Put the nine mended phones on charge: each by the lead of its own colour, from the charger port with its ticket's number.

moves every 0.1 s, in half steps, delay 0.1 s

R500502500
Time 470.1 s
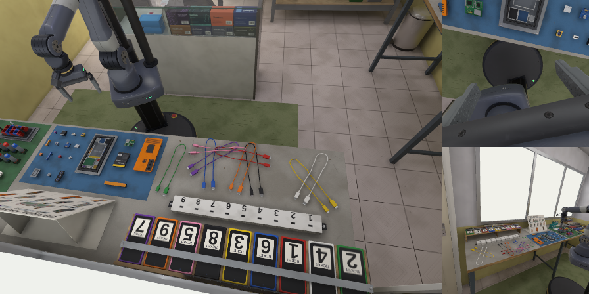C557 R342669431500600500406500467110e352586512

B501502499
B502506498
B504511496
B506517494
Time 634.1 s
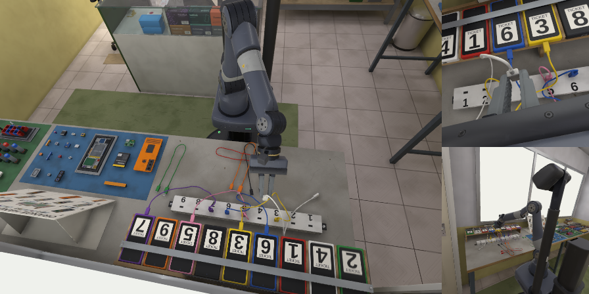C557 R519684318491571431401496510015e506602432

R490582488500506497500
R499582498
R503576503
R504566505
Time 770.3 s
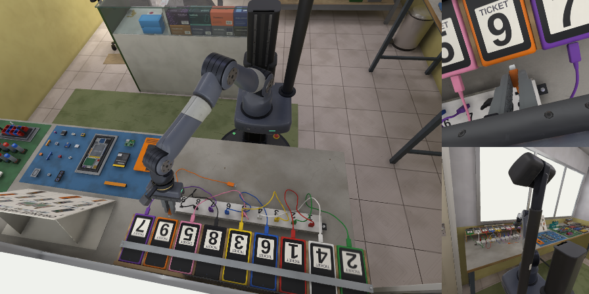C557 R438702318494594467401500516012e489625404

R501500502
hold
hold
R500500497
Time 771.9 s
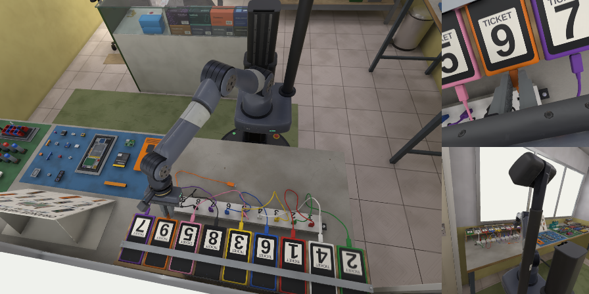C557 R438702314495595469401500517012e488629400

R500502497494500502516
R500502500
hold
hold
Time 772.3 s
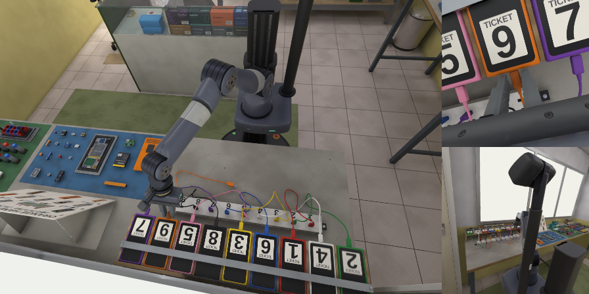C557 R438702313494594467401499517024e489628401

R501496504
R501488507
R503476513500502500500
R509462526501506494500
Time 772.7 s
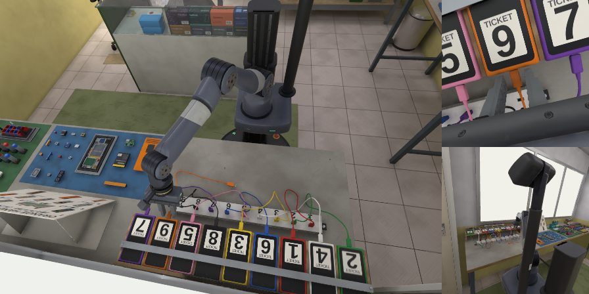C557 R438701314494594466401499517028e489627402

R517454543500512487500
R528454562501528476500
R539464576504542463500
R548480587508556450500
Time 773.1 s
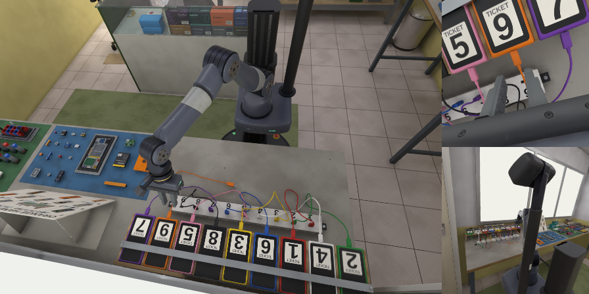C557 R441692323499594467404509528028e491619409

R555494592513564440503
R559500588518570436500
R559500578523570437500
R559502566531570436500
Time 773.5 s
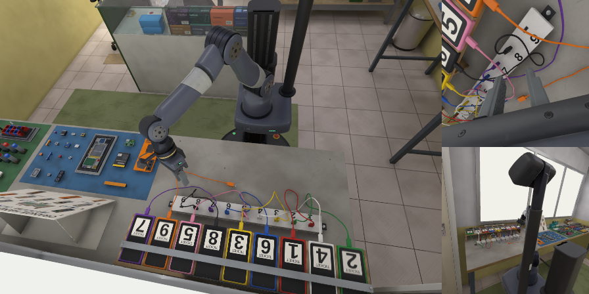C557 R453689341523592470437538568031e494612420

R556504550535566438500
R552512535540560441500
R552522529543558442500
R543530524539548453500
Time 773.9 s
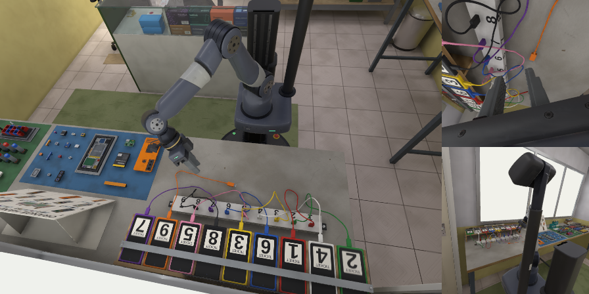C557 R465689352549583474497532595031e492610423

R532534523534536462500
R524534519524524473500
R514528514514516483500
R506516508
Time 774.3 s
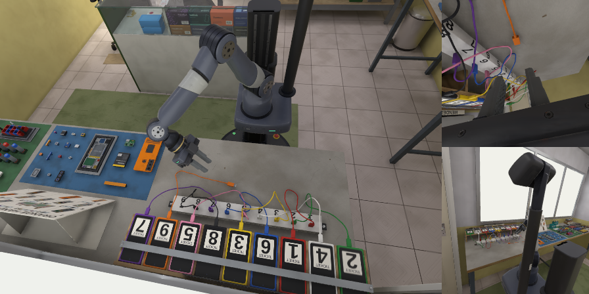C557 R472696357565572476531504595031e489613422

hold
hold
hold
hold
R510516497
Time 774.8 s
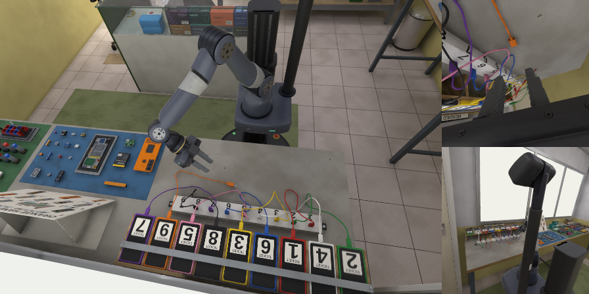C557 R473698358566571476534500594031e488614422

R525534493
R541556487
R553572483500498500500
R557580482
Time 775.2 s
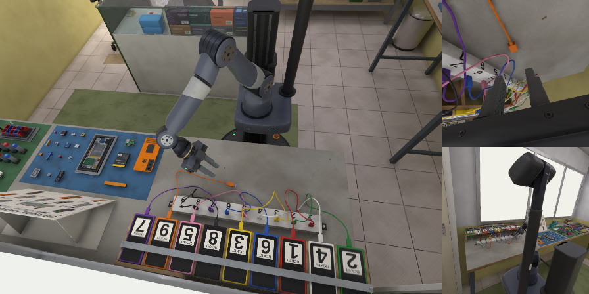C557 R480707356567571476533500594031e488615419

R554578481500498500500
R544566487
R529548492
R517532496
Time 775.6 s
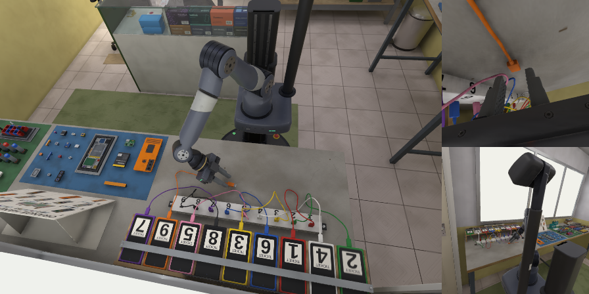C557 R490722352567571478532500595031e489619411

R509518498
R503508500
hold
hold
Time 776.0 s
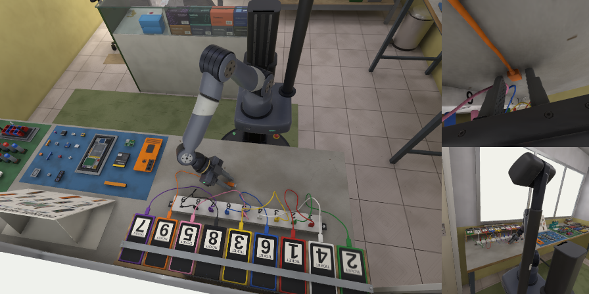C557 R492725351567571477532500595031e488621409

hold
R501500502500500500469
hold
hold
hold
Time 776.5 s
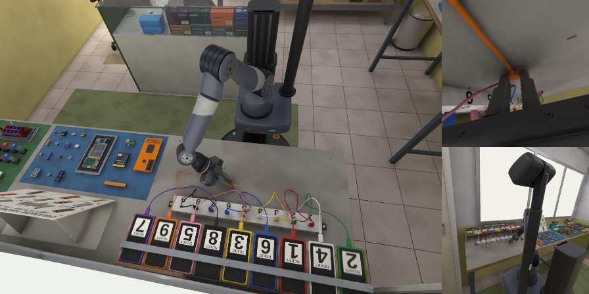C557 R492725351567571477532500595016e488621409

hold
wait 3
R497494503498498501500
R494484505498496504500
R485470510493492511500
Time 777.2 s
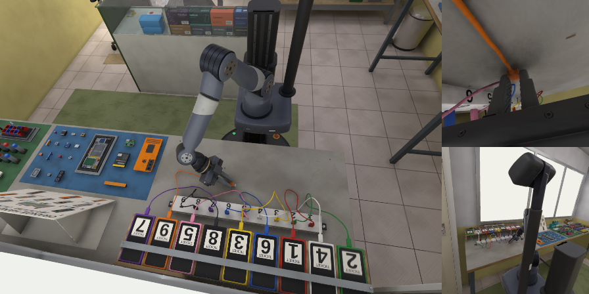C557 R492724352567571478531501595015e489621409

R472456513488486517500
R454440517482476528500
R440430518475466539500
R428428513470458548500
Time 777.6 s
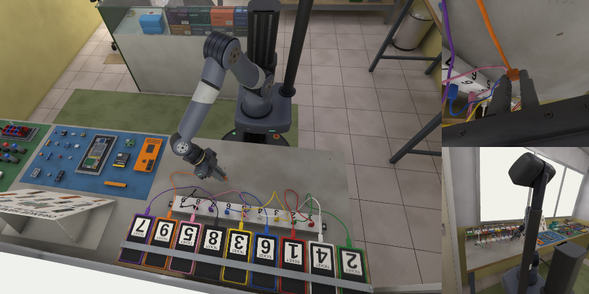C557 R484713354557579478516516597015e492615416

R419432502465454555500
R417438490462450557500
R421448482463450559500
R422452474464448560500
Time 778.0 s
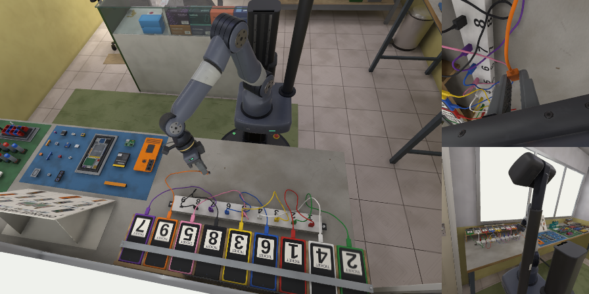C557 R466698354531590471471539587015e498607426

R425454468465448562500
R433462456467448561500
R444470448468450559500
R456480440469452557500
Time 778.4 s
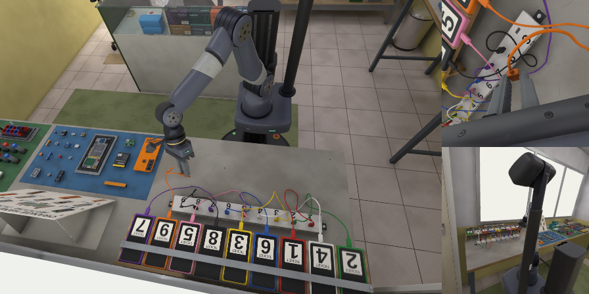C557 R451689346505589455424533557015e501605430

R465490438468456552500
R474512446474464544500
R483532457481474534500
R493554472486484521500
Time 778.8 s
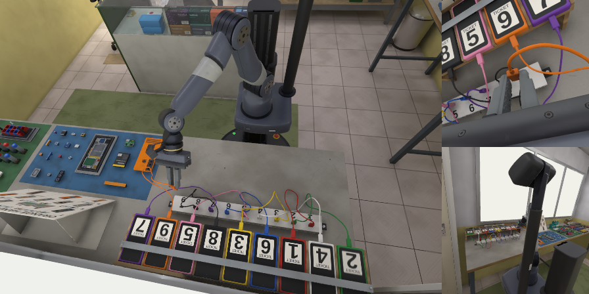C557 R444689333491577437404510525015e500606428

R499572486491488515500
R501580492495492509500
R502576493497494505500
R503562495498496504500
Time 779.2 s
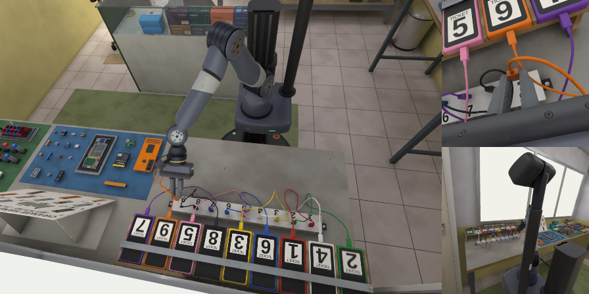C557 R443704329489572432401501517015e495610421

R503548497
R503532497
R502518499
hold
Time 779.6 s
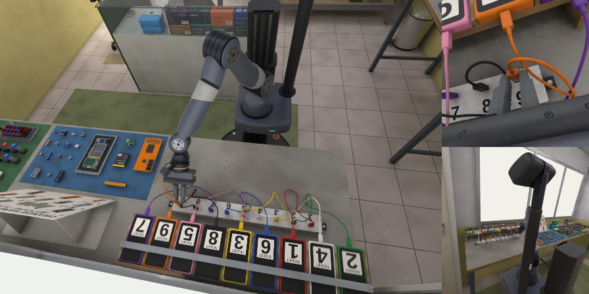C557 R443713328489572431401500516015e492614417

R501502502
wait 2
R501506502
R503510500
R503510500
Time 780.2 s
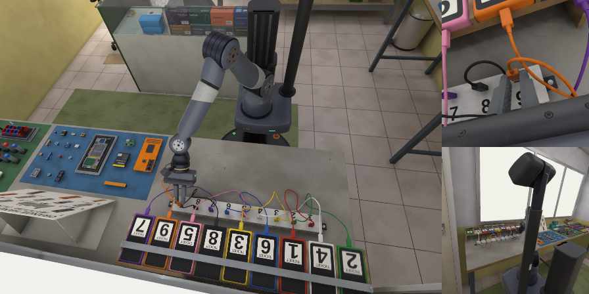C557 R444714328489572431401500516015e491615416

R501508502
R498510501
R498514501
R500518500
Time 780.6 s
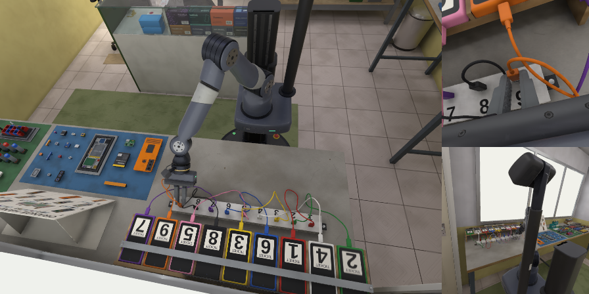C557 R444715328489572431401500516015e491616415

R500524500
R500528497
R500530497
hold
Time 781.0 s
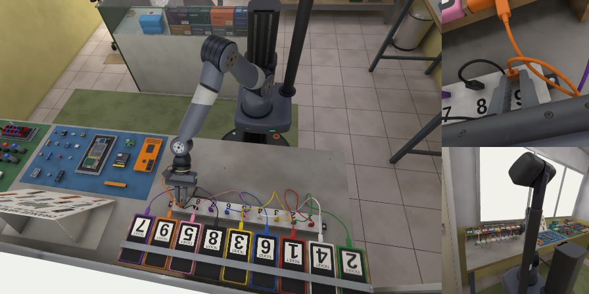C557 R444717328489571430401500516015e490617414

hold
R500512500
R501502502
R501500502
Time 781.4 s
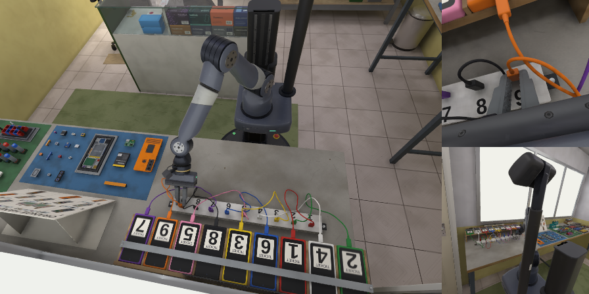C557 R444717328489571430401500515015e490617414

R501498502500500500500
hold
hold
hold
R501500502500500500513
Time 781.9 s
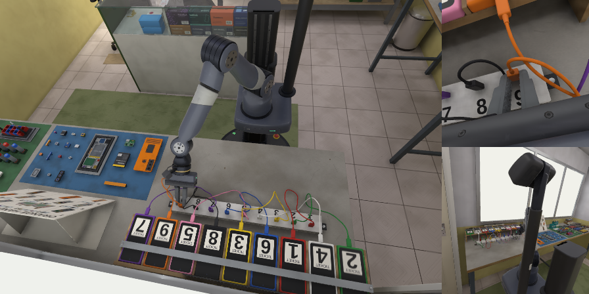C557 R444717328489571431401500516015e490616415

hold
hold
hold
R500502503
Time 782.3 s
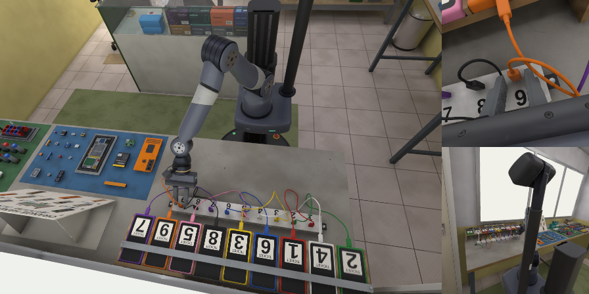C557 R444717328489571431401500516028e490616415

R501498507
R501490514504500499500
R503478523509500498500
R507464533512500498500
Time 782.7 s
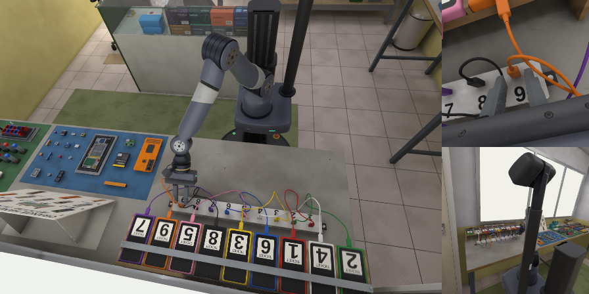C557 R444715330489573433401500516028e491615416

R509452542516500497500
R508440545523500497500
R509430539526500497500
R512422534527500496500
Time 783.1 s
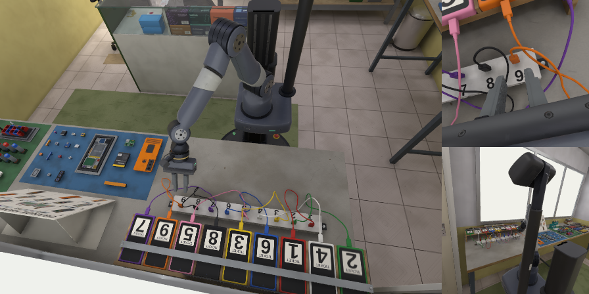C557 R445704338491582443401500516028e496609423

R526416528523498497500
R544416526518496500503
R570418525511492501500
R590422525504490505504
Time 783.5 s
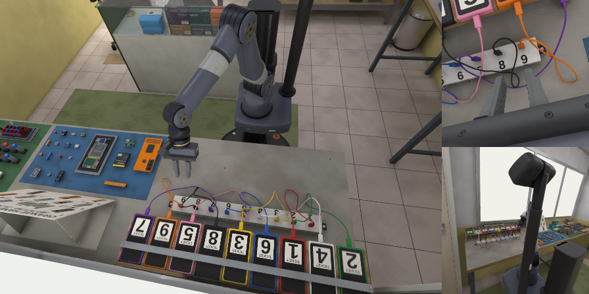C557 R453685344492590456401498514031e505603431

R601426526499490506500
R609426529497488505500
R609428529497488505500
R611426528495488507505
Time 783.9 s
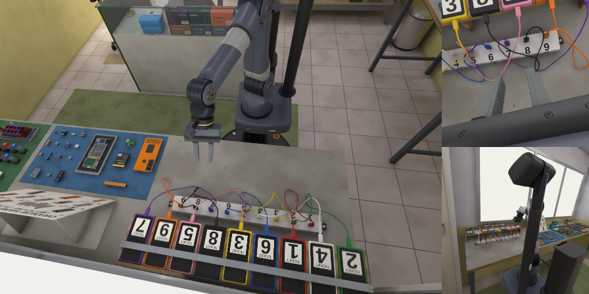C557 R475668350492589455400494506033e519597446

R607430526495488507500
R607430526497488505500
R597438524495490504500
R585446521497492503500
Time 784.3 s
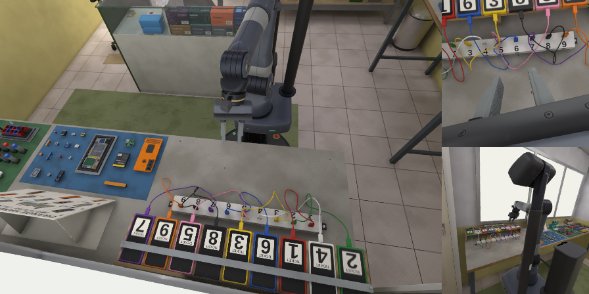C557 R498652356490587451401488498038e529596463

R558462514498494501500
R536478506498496501503
R517490502
R506498501500498500500
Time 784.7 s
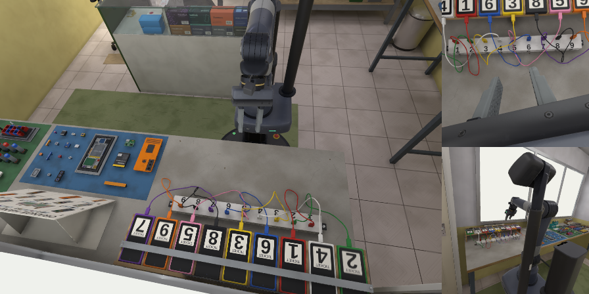C557 R510645359490586450401486495041e529597472

hold
hold
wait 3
R497502500
R496504498
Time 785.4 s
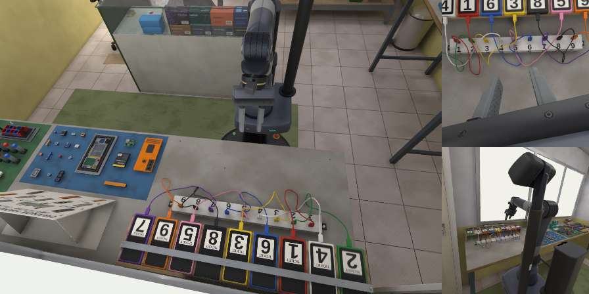C557 R510645359491586450401486494041e529597472

hold
hold
R500502500
hold
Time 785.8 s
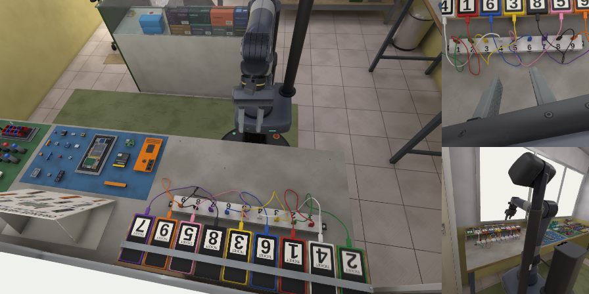C557 R509645358491586450401486494041e529597472

hold
hold
hold
hold
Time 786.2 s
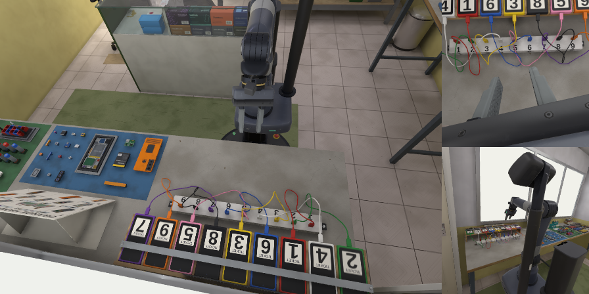C557 R509645358491586450401486494041e529597472

hold
hold
hold
hold
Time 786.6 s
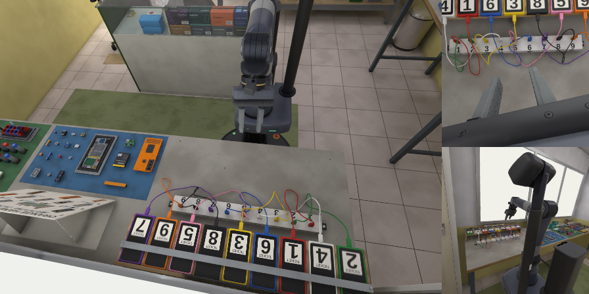C557 R509645358491586450401486494041e529597472

done
